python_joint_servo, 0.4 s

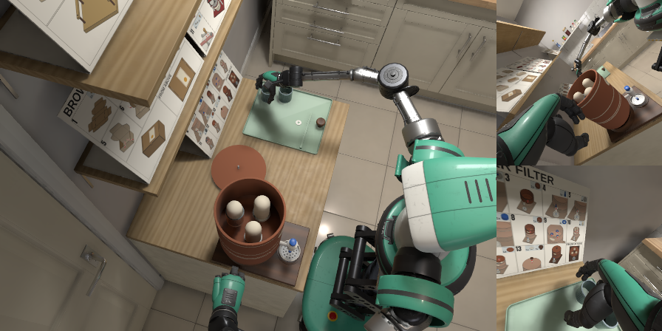R joints 103 64 -118 72 70 -43 73, 614 -497 129, 17 18 -97, 70 -71 -1, 66, tips 16 6 124, 24 87 125, 7 88 125, -10 41 66, -21 40 59. L joints 70 56 -26 81 114 -100 -60, 485 298 388, 19 -25 -95, -4 97 -26, 24, tips 15 -27 124, 23 -67 125, 6 -66 125, -10 -40 66, -22 -40 59. Torso joints 313. Base. Camera 382 484 1556, 13 -42 -90, -96 -29 0
right.servo_j([1.797, 1.114, -2.059, 1.262, 1.230, -0.745, 1.272])
right.gripper.move(0.066)
right.move_thumb(0.016, 0.006, 0.124)
right.move_index(0.024, 0.087, 0.125)
right.move_middle(0.007, 0.088, 0.125)
right.move_ring(-0.010, 0.041, 0.066)
right.move_little(-0.021, 0.040, 0.059)
left.servo_j([1.220, 0.980, -0.448, 1.407, 1.990, -1.744, -1.043])
left.gripper.move(0.024)
left.move_thumb(0.015, -0.027, 0.124)
left.move_index(0.023, -0.067, 0.125)
left.move_middle(0.006, -0.066, 0.125)
left.move_ring(-0.010, -0.040, 0.066)
left.move_little(-0.022, -0.040, 0.059)
torso.move(0.313)
base.move(0.000, 0.000, 0.000)

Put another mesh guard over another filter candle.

right.servo_j([1.649, 1.030, -2.046, 0.928, 1.509, -0.581, 0.960])
right.move_thumb(0.015, 0.007, 0.124)
right.move_ring(-0.010, 0.041, 0.065)
left.move_thumb(0.015, -0.028, 0.124)
left.move_little(-0.021, -0.040, 0.059)
